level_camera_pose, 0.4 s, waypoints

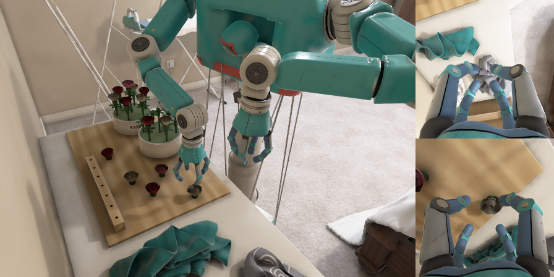R -29 624 679, 0 100 1, 45 1 -89, 59, tips 0 -36 123, 36 0 123, 0 36 123, -37 0 123. L 108 412 520, 0 100 1, 47 -1 88, 26, tips 0 20 123, 20 0 123, 0 -20 123, -20 0 123. Base. Camera 723, 2 58 82, 100 -4 0
R493656420500600501545501411059t500500500i500500500m500500500r500500500 L527603380500600501547499588026t500500500i500500500m500500500r500500500 B500500500

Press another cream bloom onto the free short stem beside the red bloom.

R495659417500600500545500411059 L527603380500600501547499588027
